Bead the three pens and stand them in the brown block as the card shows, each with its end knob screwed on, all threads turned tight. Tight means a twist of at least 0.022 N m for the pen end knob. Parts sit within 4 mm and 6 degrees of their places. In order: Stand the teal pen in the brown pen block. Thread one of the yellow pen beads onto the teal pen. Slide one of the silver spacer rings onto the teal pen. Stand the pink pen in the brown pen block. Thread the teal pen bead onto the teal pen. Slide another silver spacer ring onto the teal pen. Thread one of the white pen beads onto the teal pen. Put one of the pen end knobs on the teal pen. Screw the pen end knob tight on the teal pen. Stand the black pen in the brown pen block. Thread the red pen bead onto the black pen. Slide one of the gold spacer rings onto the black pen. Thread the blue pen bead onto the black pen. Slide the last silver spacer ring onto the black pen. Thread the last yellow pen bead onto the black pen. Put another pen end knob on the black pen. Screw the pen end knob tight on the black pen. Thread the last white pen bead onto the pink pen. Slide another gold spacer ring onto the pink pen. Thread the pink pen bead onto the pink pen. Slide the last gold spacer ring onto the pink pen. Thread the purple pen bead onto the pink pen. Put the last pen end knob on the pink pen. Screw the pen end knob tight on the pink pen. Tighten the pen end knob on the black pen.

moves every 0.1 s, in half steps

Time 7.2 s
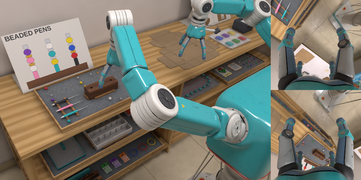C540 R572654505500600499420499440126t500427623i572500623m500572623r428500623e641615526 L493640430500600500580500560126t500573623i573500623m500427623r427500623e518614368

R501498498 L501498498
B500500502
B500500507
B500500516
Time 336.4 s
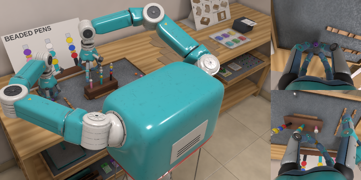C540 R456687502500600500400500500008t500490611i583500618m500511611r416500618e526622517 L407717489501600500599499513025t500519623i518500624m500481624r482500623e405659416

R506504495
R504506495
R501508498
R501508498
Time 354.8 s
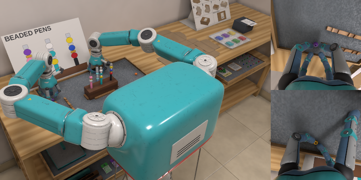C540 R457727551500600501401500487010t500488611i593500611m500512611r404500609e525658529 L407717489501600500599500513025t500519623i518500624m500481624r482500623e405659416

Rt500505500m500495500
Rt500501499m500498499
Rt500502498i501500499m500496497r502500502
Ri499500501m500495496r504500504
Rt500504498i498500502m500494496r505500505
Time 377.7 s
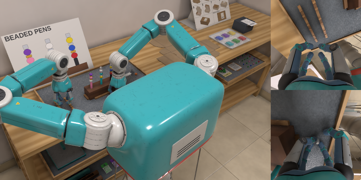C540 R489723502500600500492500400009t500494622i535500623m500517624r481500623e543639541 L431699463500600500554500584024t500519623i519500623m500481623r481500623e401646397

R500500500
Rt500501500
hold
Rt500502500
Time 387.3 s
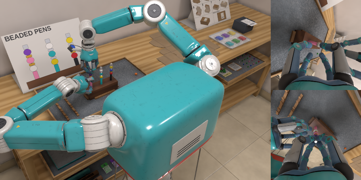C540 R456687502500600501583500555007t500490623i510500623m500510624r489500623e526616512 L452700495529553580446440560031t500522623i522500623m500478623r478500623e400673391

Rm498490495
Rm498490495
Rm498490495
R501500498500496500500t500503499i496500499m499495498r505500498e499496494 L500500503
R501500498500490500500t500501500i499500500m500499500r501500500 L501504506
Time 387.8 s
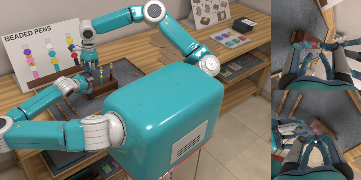C540 R456687502500600501584500555007t500490624i510500623m500510624r489500623e526615511 L452701496529553579446440560031t500522623i522500623m500478623r478500623e400673391

R501500498498468499500t500498500i502500500m500502500r498500500 L501506508
R500500500498436499500t500497500i503500500m500503500r497500500 L500508510
R502498501498410499500t500496499i504500499m500504499r496500499e501518518 L500508510
R501496498497398500500t500495500i505500500m500506500r495500500 L503508510
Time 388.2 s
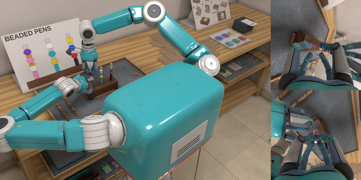C540 R456687502500600500552500585013t500487624i513500623m500513624r486500623e526618514 L452703498529553579446440560031t500522623i522500623m500478623r478500623e400675393

R501496498499394502500m500504500r497500500 L503506510
R500498500500392500500t500498500e501518516 L504506511
R501498498500392500500 L506506512
R502496497500392500500 L506506509
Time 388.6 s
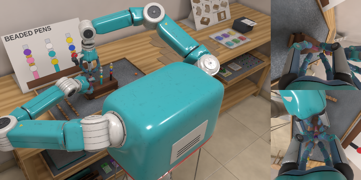C540 R456687502500600499474501597020t500483624i517500623m500517624r483500623e526622518 L453705500529553579446440560031t500522623i522500623m500478623r478500623e401677395

R503496500500392500500e499516512 L506506509
R500498500500392500500 L504504508
R500498497500394500500 L504500505
R501498498500394500500e498516509
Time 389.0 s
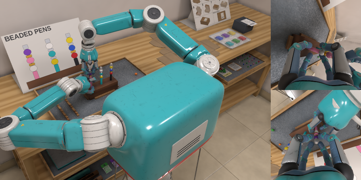C540 R456687502500600500412500548020t500483623i517500623m500517624r483500623e526626521 L454706502529553579446440560031t500522623i522500623m500478623r478500623e402679397

R501498498500392500500
R501496498500392500500
R501498498500392500500e498518509
R501498498500392500500
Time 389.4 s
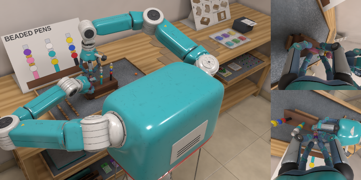C540 R456687502500600500405500469020t500483623i517500623m500517624r483500623e526630523 L454706503529553579446440560031t500522623i522500623m500478623r478500623e402679398

R501496498500392500500e498514506
R501496498498392499500
R501498498500392500500
R501498498500392500500e498512503
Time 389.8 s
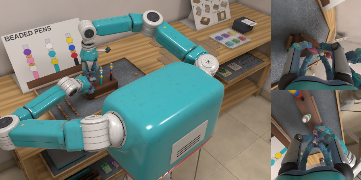C540 R456687502500600500458500409020t500483623i517500623m500517624r483500623e525634524 L454706503529553579446440560031t500522623i522500623m500478623r478500623e402678397

R501496498500392500500
R501496498500392500500
R501498498500392500500e496512502
R501498498500392500500
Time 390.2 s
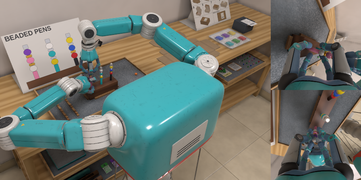C540 R456687502500600499537500407020t500483623i517500623m500517624r483500623e525636525 L454706503529553579446440560031t500522623i522500623m500478623r478500623e402679398

R502498497500392500500
R501498498500392500500e499508502
R501498498500392500500
R501496498500392500500
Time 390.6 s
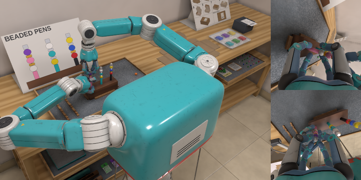C540 R456687502500600500593500464020t500483623i517500623m500517624r483500623e525639525 L454706503529553579446440560031t500522623i522500623m500478623r478500623e402678398

R501498498500418500500
R501498498500460500500
hold
hold
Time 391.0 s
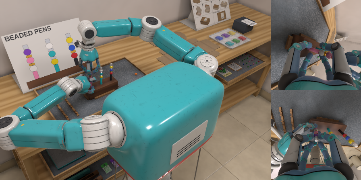C540 R456687502500600500600500502020t500483623i517500623m500517624r483500623e525640526 L454706503529553579446440560031t500522623i522500623m500478623r478500623e402678397

hold
Rt500506500i494500500m500494500r505500500 Lt500495500i496500500m500505500r505500500
hold
Rt500506500m500494500r505500500 Li496500500m500505500r505500500
Rt500506499i493500499m500493499r505500499 Lt500495500i495500500m500506500r505500500
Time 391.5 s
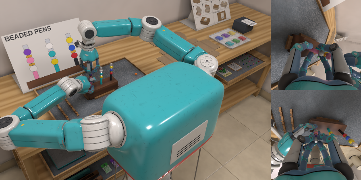C540 R456687502500600500600500501011t500488624i512500624m500512624r487500623e525640526 L454706503529553579446440560023t500518623i519500623m500482623r481500623e402679398

Rt500501499i493500499m500493499r505500500 Lt500496500m500506500r501500500
Rt500500499i499500499m500498499r503500500 Lt500495500i495500500m500506499
Rt500505497i494500496m500493496r505500497 Lt500495500i495500500m500500499
Rt500510496i489500493m500489493r510500494 Lt500495500i495500500m500500499
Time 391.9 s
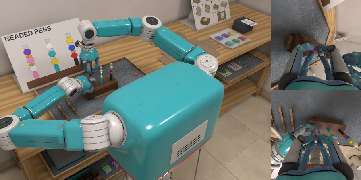C540 R456687502500600500600500501009t500488623i512500624m500511624r489500624e525640526 L454706502529553579446440560015t500513623i515500623m500485624r482500624e402679397

Ri488500494 Lt500495500i495500500
R501496498m500489494 Lt500500499i495500500
Rt500506497i492500496m500492496r506500497 Lt500501500i495500500
hold
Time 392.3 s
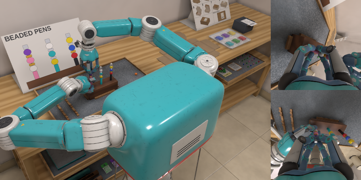C540 R456687502500600500600500501007t500490624i511500623m500510624r490500623e525640526 L454706503529553579446440560015t500511623i510500624m500484624r481500624e402678398

Lt500495498i495500497m500506497r507500497
Lt500491496i490500494m500511495r512500495
R501498498500524500500e503494500 Lm500511495
R501498498500568500500 Li491500494m500511495
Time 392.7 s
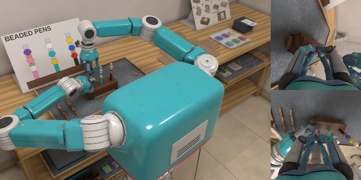C540 R456687502500600500600500494008t500490624i511500623m500510624r489500623e525640526 L454706502529553579446440560012t500509623i509500623m500484623r483500623e402678398

R501496498500596500500e506488499
R501496498502604501500
R503496500502606501500t500507496i491499495m500490495r508499495
R503498500500608500500t500508496i490499495r509499495e504486498
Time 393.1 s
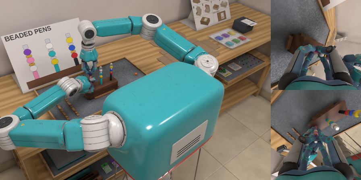C540 R456687502500600500568500427007t500490624i510500623m500510624r489500623e525638525 L454706502529553579446440560012t500509623i509500623m500484623r483500623e402678398

R500498500500608500500i490499495m500489495r510499495
R500496500500606500500i490499495m500489494 Li492499496
R501496498500606500500i490499495
R503496500502608501500i490499495e502484497
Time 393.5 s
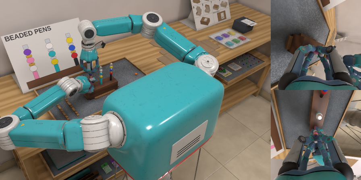C540 R456687502500600499494499400007t500490624i510500623m500510624r490500623e525635525 L454706503529553579446440560012t500509623i509500623m500484623r483500623e402678398

R501498498502608501500
R501498498500606500500 Li491499495m501511495r510499495
R500498500500606500500e505484494
R500496500500606500500 Li491499495m501512494r510499495
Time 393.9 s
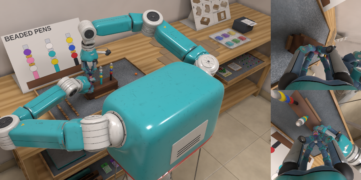C540 R456687502500600500424500435007t500490624i510500623m500510624r490500623e526632523 L454706503529553579446440560012t500509623i509500623m500484623r483500623e402678398

R501496498500608500500 Li492499496m501512495r510499496
R503496500500608500500e502484494 Li492499496m501512495r510499496
R503496500502606501500 Li492499496m501512495r510499496
R501496498502606501500e502482491 Li492498496m501512494r510498495
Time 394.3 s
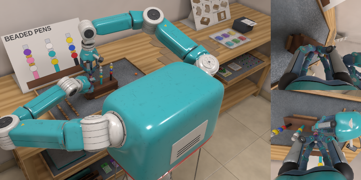C540 R456687502500600500400500501007t500490624i510500623m500510624r490500623e526628522 L454706503529553579446440560012t500509623i509500623m500484623r483500623e402678398

R501498498500606500500 Li492498496m501512494r510498495
R501498498500606500500e503482490 Li492498496m501512494r510498495
R503496500500606500500 Li492498496m501512494r510498495
R501496498500608500500e502480487 Li493498496m501512494r510498495
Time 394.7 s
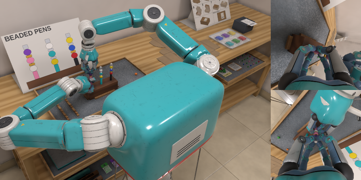C540 R456687502500600500439500579007t500490624i510500623m500510624r490500623e526625520 L454706503529553579446440560012t500509623i509500623m500484623r483500623e402678398

R501496498502608501500 Li493498496m502512494r510498495
R501496498502606501500 Li493498496m502512494r510498495
R503496500500606500500e500478483 Li493498496m502512494r510498495
R502496501500606500500 Li493498496m502512494r510498495
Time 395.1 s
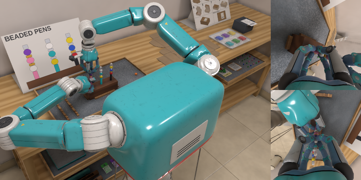C540 R456687502500600500515500599007t500490624i510500623m500510624r490500623e526620516 L454706503529553579446440560012t500509623i509500623m500484623r483500623e402678398

R501496498502606501500 Li493498496m502512494r510498495
R501496498502608501500i490499495r510499495e500480480 Li493498497m502512494r510498495
R501496498500582500500i490499495r510499495 Li493498497m502512494r510498495
R501496498500538500500i490499495r510499495 Li493498497m502512494r510498495
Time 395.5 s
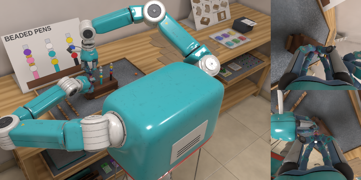C540 R456687502500600500578500563007t500490624i510500623m500510623r490500623e526616512 L454706502529553579446440560012t500509623i509500623m500484623r483500623e402678398

R502496501500510500500i492499496m500491496r508499496 Li493498496m502512494r510498495
Rt500506497i493499497m500493497r507499497 Li493498496m502512494r509498495
R501496498i493499497r507499497 Li493498496m502512494r510498495
Rt500505497i494499497m500494497r506499497 Li493498497m502512494r510498495
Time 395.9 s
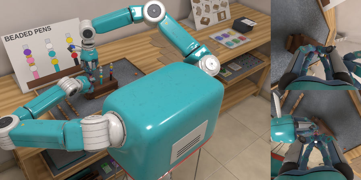C540 R456687502500600500580500559008t500490624i511500624m500511624r489500623e526616512 L454706503529553579446440560012t500509623i509500623m500484623r483500623e402678398

R501498498500494500500t500502499i498500499m500497499r502500499 Li493498497m502512494r510498496
R501498498500486500500t500499500i501500500m500501500r499500500 Li494498497m502512494r510498496
R501496498500456500500t500498500i502500500m500502500r498500500 Li492498496m502512494r509498496
R501496498502424501500t500497500i503500500m500503500r497500500e500508510 Li492498495m502512494r509498495
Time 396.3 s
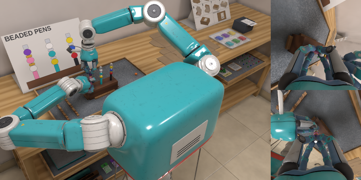C540 R456687502500600500570500572011t500488624i512500624m500512624r488500624e526617513 L454706502529554579446440560012t500509623i509500623m500485623r483500623e402678398

R501498498500406500500t500496500i504500500m500504500r496500500 Li492498496m502512494r509498495
R501498498500398500500t500495500i505500500m500505500r495500500 Lt501494497i493498496m502512494r509498495
R501498498500394500500t500497499m500504499r497500499e501520518 Lt501494497i493498497m502512494r509498496
R501496498500394500500 Lt501494497i493498497m502512494r509497496
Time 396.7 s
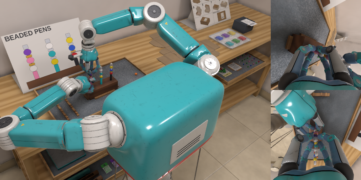C540 R456687502500600500502500600020t500483624i516500624m500516624r484500623e526621517 L454706502529554579446441560012t500509623i509500623m500485623r483500623e402678397

R501496498500394500500r499500500 Lt501494497i493498497m502512494r509497496
R501496498500394500500e499516512 Lt501494497i493498496m503512494r509497496
R501498498500394500500 Lt501494497i493498496m503512494r509497496
R501498498500394500500 Lt501494497i493498496m503512494r509497496
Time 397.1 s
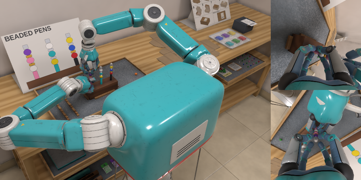C540 R456687502499600500429499571021t500483623i517500624m500517623r483500623e526625520 L454706502529553579446440560012t500509623i509500623m500485623r483500623e402678398

R501498498501394498500e497518508 Lt501494497i493498496m503512494r509497496
R501496498501392498500 Lt501494497i493498496m503512494r508497496
R500496497500392500500e498514506 Lt501494497i493498497m503512494r508497496
R501498498498394499500 Lt501494497i493498496m503512494r508497496
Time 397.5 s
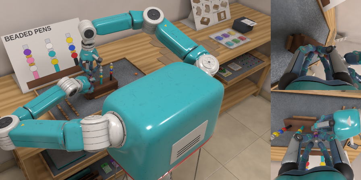C540 R456687502499600500400499497021t500483623i517500624m500517623r483500623e526629522 L454706502529553579446440560012t500509623i509500623m500485623r483500623e402679398

R503498500501394498500 Lt501494497i493498496m503512494r508497496
R501498498500394500500e498514506 Lt501494497i493498496m503512494r508497496
R501496498500394500500 Lt501494497i492498496m503512494r508497496
R501496498500394500500 Lt501494497i492498496m503512494r508497496
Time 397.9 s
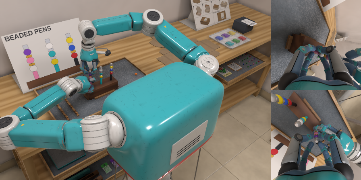C540 R456686502500600500432500426021t500483623i517500624m500517623r483500623e526632524 L454706502529553579446440560011t500509623i509500623m500485623r483500623e402678398

R502498497500394500500e498514506 Lt501494497i492498496m503512494r508497496
R501498498500394500500 Lt501494497i492498496m503512494r508497497
R501498498501392498500 Lt501494497i492498496m503512494r508497497
R501498498501392498500e497510500 Lt501494497i492498496m503512494r508497497
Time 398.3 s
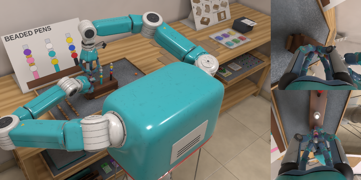C540 R456687502500600500507500400021t500483623i517500624m500517623r483500623e525636525 L454706502529553579446440560012t500509623i509500623m500485623r483500623e402678398

R501496498500394500500 Lt501494497i492498496m503512494r508497496
R501496498500394500500 Lt501494497i492498496m503512494r508497496
R501498498500394500500e498512503 Lt501494497i492498496m503512494r508497496
R501498498500394500500 Lt501494497i492498496m503512494r508497496
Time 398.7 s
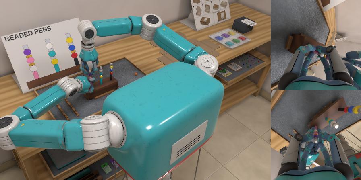C540 R456687502500600500577500436021t500483623i517500624m500517623r483500623e525638525 L454706502529553579446440560012t500509623i509500623m500485623r483500623e402678398

R501498498500394500500e499506502 Lt501494497i492498496m503512494r508497496
R501498498500398500500 Lt501494497i492498496m503512494r508497496
R501496498500434500500 Lt501494497i493498496m503512494r508497496
R501498498500474500500 Lt501494497i493498496m503512494r508496496
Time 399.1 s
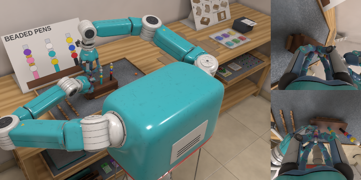C540 R456687502500600500600500498021t500483623i517500624m500517623r483500623e525640526 L454706502529553579446440560011t500509623i509500623m500485623r483500623e402678398

R501496498 Lt501494497i492498496m503512494r508496496
Lt501494497i492498496m503512494r508496496
Rt500503500i495500499m500497500r504500500 Lt501494497i492498496m503512494r508496497
Rt500505500i494500499m500495500r505500500 Lt501494497i492498496m503512494r508496497
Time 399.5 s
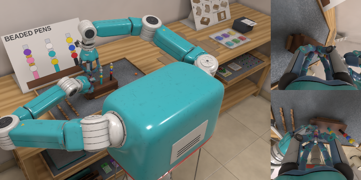C540 R456687502499600500600501501019t500484623i516500623m500516623r484500623e525640526 L454706502529553579446440560011t500509623i509500623m500485623r483500623e402678398

Rr505500500 Lt501494497i492498496m503512494r508496496
Rt500505500i495500500m500495500r506500500 Lt501494497i492498496m503512494r508496496
Rt500505500i495500500m500495500r506500500 Lt501494497i492498496m503512494r508496496
Rt500505500m500495500r506500500 Lt501494497i492498496m503512494r508496496
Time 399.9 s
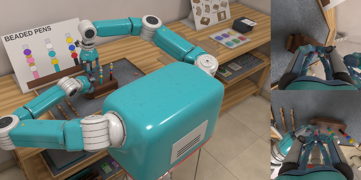C540 R456686502499600500600501500010t500489624i511500624m500512624r488500624e525640526 L454706502529553579446440560011t500509623i509500623m500485623r483500623e402678398

Rt500501499i498500499m500497499r504500498 Lt501494497i492498496m503512494r508496496
Rt500504497i493500496m500492496r509500495 Lt501494497i492498496m503512494r508496496
Rt500508494i488500492m500488492r513500491 Lt501494497i492498496m503512494r508496496
Rt500508495i488500493r513500492 Lt501494497i492498496m503512494r508496496
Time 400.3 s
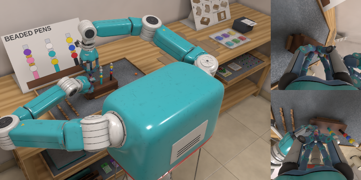C540 R456687502499600500600501500008t500489623i510500623m500511623r489500624e525640526 L454706502529553579446440560012t500509623i509500623m500485623r483500623e402678398

R501498498500506500500 Lt501494497i492498496m503512494r508496496
R501496498501540498500m500490494 Lt501494497i493498496m503512494r508496496
R501496498501582498500e499490494 Lt501494497i492498496m503512494r508496496
R501496498502602501500 Lt501494497i493498496m503512494r508496496
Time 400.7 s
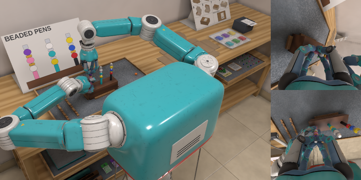C540 R456687502500600500592500460007t500490622i510500623m500511623r489500623e524639525 L454706502529553579446440560012t500509623i509500623m500485623r483500623e402678398

R502496501502606501500 Lt501494497i493498496m503512494r508496496
R503496500500606500500e502486497 Lt501494497i493498497m503512495r508496497
R501496498500606500500 Lt501494497i492498496m503512494r508496497
R501496498502606501500 Li492498496m503512494r508496496
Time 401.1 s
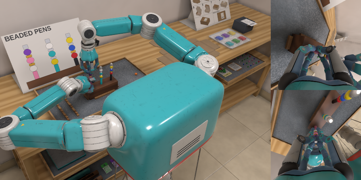C540 R456687502500600500535500406007t500490622i510500623m500511623r489500623e525636524 L454706502529553579446440560012t500510623i509500623m500485623r483500623e402678398

R503496500502606501500 Lt501494497i492498496m503512494r508496496
R503496500502608501500e501484496 Lt501494497i492498496m503512494r508496496
R501496498502608501500 Li493498496m503512494r508496496
R501496498500606500500 Lt501494497i493498497m503512495r508496497
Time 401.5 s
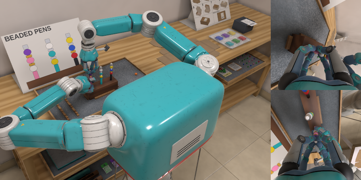C540 R456687502500600501456501410007t500490622i510500623m500511623r489500623e525634524 L454706502529553579446440560012t500510623i509500623m500485623r483500623e402678398

R500498500499606502500e504484495 Li493499496m503512494r508496496
R500496500502606501500 Lt501494497i493499497m503512495r508496497
R501494498502606501500 Lt501494497i492499496m503512494r508496496
R501496498502606501500 Lt501494496i493499496m503512494r508496496
